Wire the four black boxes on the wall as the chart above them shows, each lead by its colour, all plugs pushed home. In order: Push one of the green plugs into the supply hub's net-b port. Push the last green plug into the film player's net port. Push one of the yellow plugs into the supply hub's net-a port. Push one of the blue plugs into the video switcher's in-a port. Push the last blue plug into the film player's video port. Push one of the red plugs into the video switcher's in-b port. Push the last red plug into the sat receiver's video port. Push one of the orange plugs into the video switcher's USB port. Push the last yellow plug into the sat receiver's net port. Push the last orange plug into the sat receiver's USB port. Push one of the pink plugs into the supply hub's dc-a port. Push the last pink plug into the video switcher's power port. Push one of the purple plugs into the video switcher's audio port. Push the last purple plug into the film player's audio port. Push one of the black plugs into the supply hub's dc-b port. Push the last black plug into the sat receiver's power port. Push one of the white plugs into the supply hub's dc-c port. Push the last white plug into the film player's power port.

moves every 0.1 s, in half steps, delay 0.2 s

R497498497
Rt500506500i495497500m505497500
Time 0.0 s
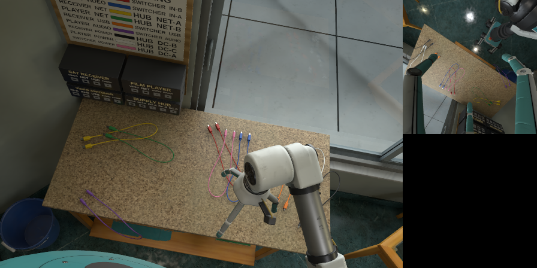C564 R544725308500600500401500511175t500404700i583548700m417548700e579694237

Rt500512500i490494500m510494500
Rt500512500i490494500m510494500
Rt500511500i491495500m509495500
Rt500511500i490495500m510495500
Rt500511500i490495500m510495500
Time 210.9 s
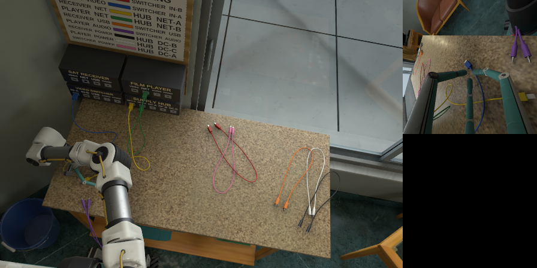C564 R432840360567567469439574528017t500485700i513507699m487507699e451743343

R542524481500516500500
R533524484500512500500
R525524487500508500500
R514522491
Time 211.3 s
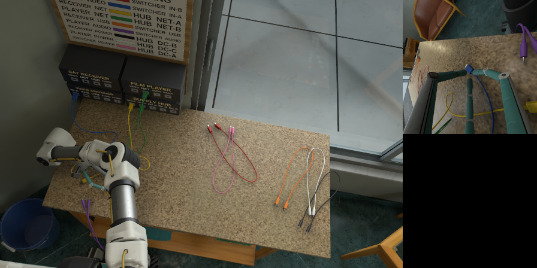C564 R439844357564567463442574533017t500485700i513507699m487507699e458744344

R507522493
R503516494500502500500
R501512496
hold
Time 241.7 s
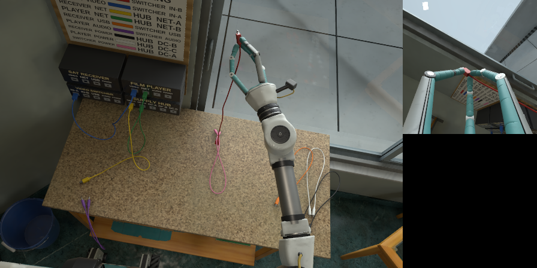C564 R543684411469493595495600506013t500478700i508503700m493505700e570715256

hold
hold
hold
R493494496
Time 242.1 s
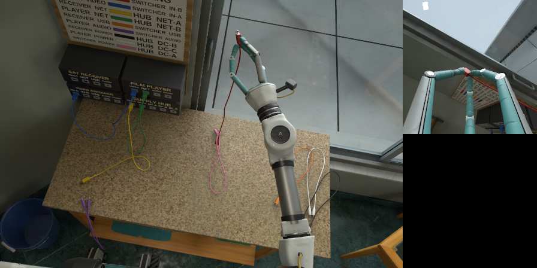C564 R543684411469493595495600506013t500478700i508503700m493505700e570715256

hold
hold
R496494496
hold
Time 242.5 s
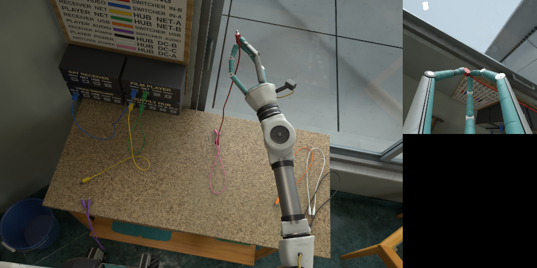C564 R543684411469493595495600506013t500478700i508503700m493505700e570715256

hold
hold
hold
R491486495
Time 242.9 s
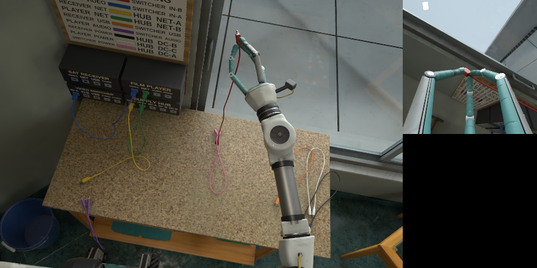C564 R543684411469493595495600506013t500478700i508503700m493505700e570715256

R488476492
R481460488
R475448486
R471438484
R472436483
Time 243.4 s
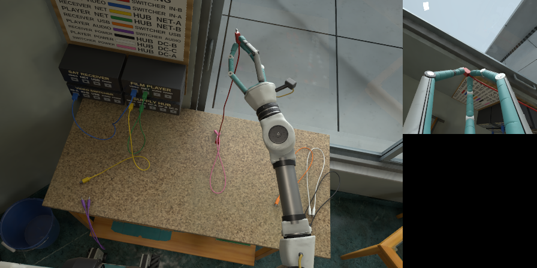C564 R542681410469493595495600506013t500478700i508503700m493505700e570715257

R472434483
R474440484e496476504
R477450487
R481462488
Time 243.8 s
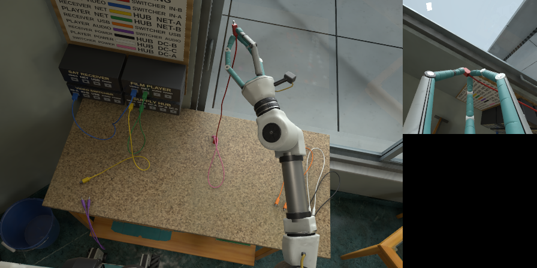C564 R538671408469493595495600506013t500478700i508503700m493505700e570711258

R487476491
hold
hold
hold
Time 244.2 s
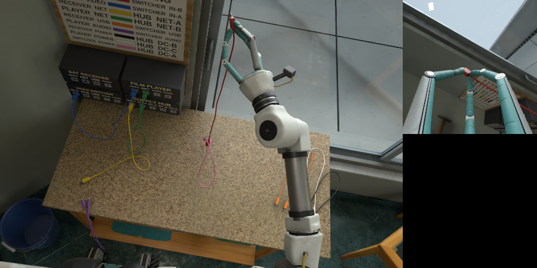C564 R535664407469493595495600506013t500478700i508503700m493505700e570708259

hold
hold
hold
hold
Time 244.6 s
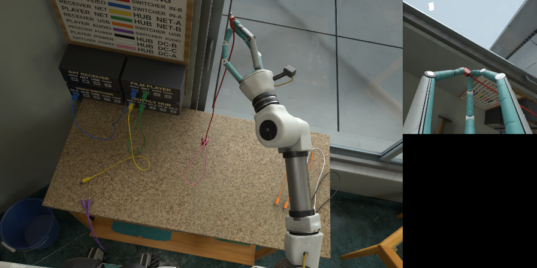C564 R535663406469493595495600506013t500478700i508503700m493505700e570708259

hold
R493498496
hold
hold
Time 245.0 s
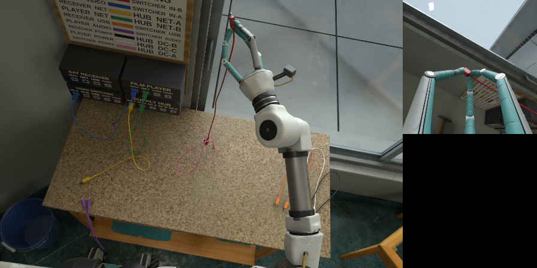C564 R535663406469493595495600506013t500478700i508503700m493505700e570708259

hold
hold
hold
hold
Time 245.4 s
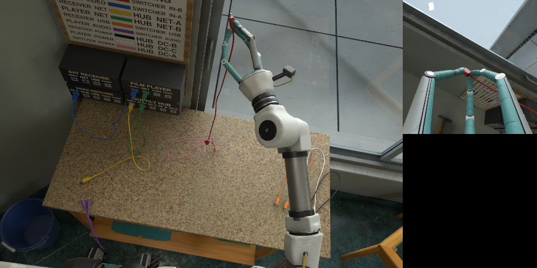C564 R535664406469493595495600506013t500478700i508503700m493505700e570708259

hold
hold
hold
hold
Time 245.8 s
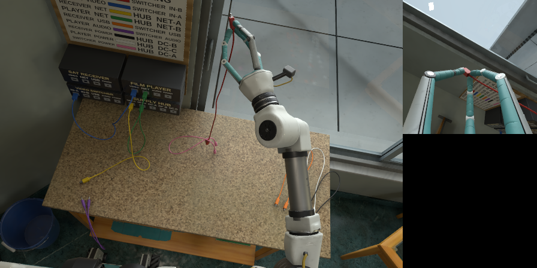C564 R535664406469493595495600506013t500478700i508503700m493505700e570708259

hold
hold
hold
hold
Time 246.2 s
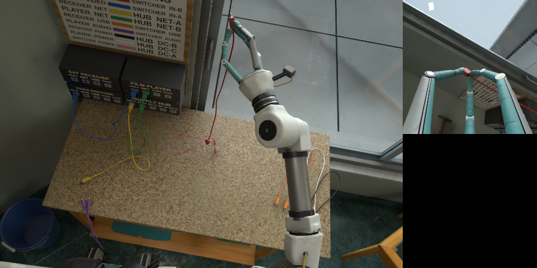C564 R535664406469493595495600506013t500478700i508503700m493505700e570708259

hold
hold
hold
hold
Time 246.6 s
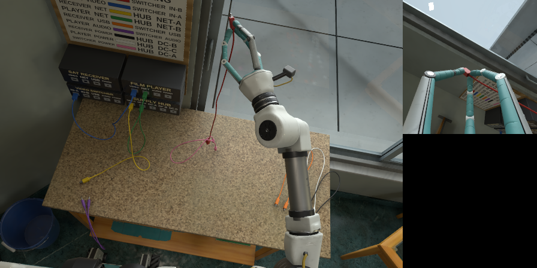C564 R535664406469493595495600506013t500478700i508503700m493505700e570708259

hold
hold
hold
hold
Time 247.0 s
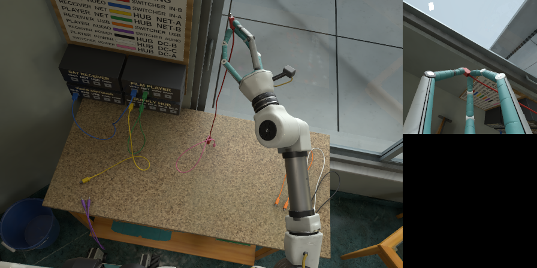C564 R535664406469493595495600506013t500478700i508503700m493505700e570708259

hold
hold
hold
hold
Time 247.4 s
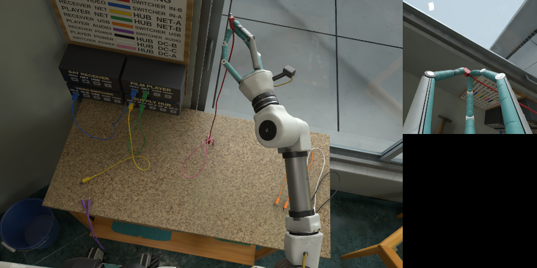C564 R535664406469493595495600506013t500478700i508503700m493505700e570708259

hold
hold
hold
hold
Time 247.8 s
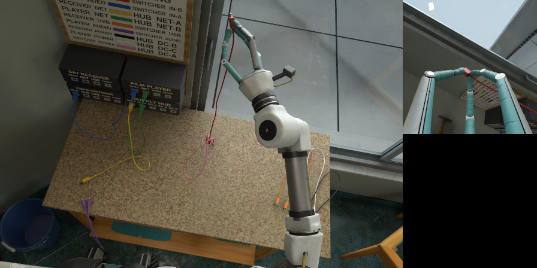C564 R535664406469493595495600506013t500478700i508503700m493505700e570708259

hold
hold
hold
hold
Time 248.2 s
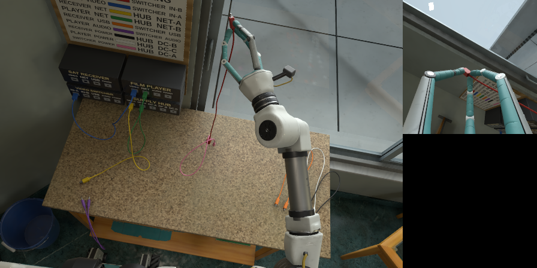C564 R535664406469493595495600506013t500478700i508503700m493505700e570708259

hold
hold
hold
hold
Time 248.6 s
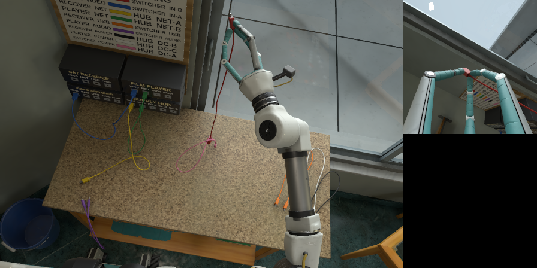C564 R535664406469493595495600506013t500478700i508503700m493505700e570708259

hold
hold
hold
R490504496
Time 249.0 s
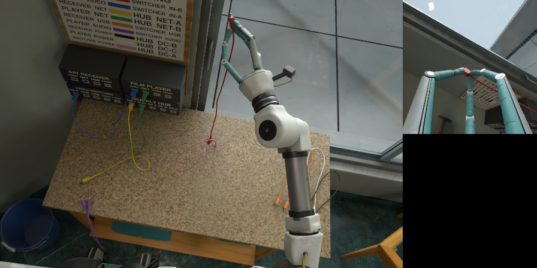C564 R535664406469493595495600506013t500478700i508503700m493505700e570708259

R486516495
R481532494
R480544492
R476552491
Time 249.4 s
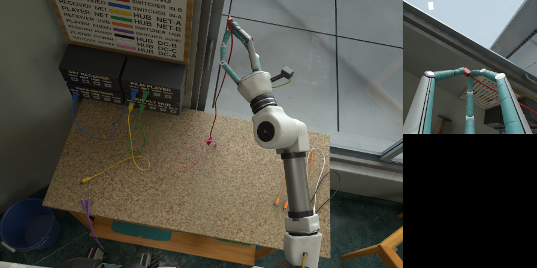C564 R534666406469493595495600506013t500478700i508503700m493505700e570708258

R474556490
R473556491
R473558491
R470556492
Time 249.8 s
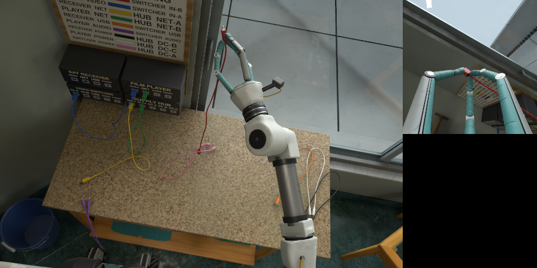C564 R531676405469493595495600506013t500478700i508503700m493505700e570712256

R468556490
R465550487497498500500
R458546486
R448538483496498502500
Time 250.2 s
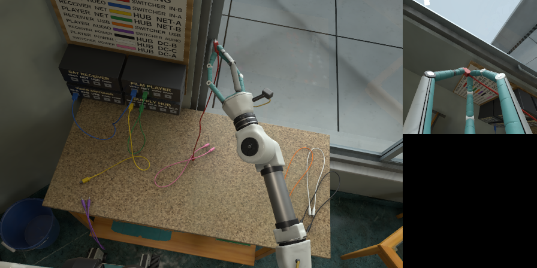C564 R527687405469493595495600506013t500478700i508503700m493505700e570715253

R440534480494496503500
R437528478494496503500
R434526478493496502500e500504494
R432526476490496502500e500508492
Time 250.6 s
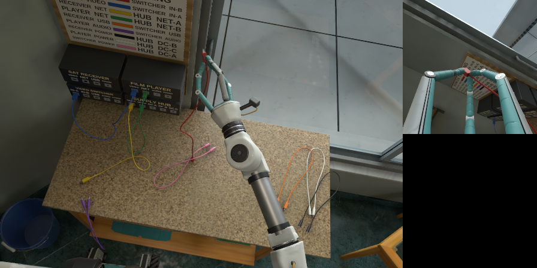C564 R519696402467495594494600503013t500478700i508503700m493505700e570717251

R431530478490496502500e500506492
R434534478490496502500e500506494
R440532480493498502500e500504497
R440530480493496502500e500502500
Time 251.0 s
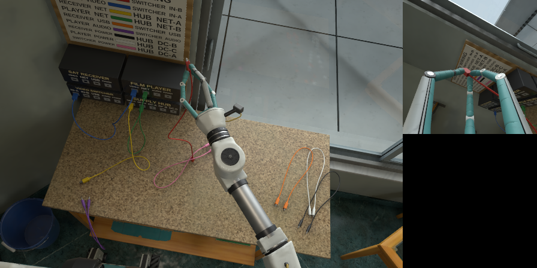C564 R507701399465499594492600498013t500478700i508503700m493505700e570718250

R440528480493496502500e500502500
R438522479492492503500e500500500
R438516479490488505500e500500503
R438508479490484505500e500498503
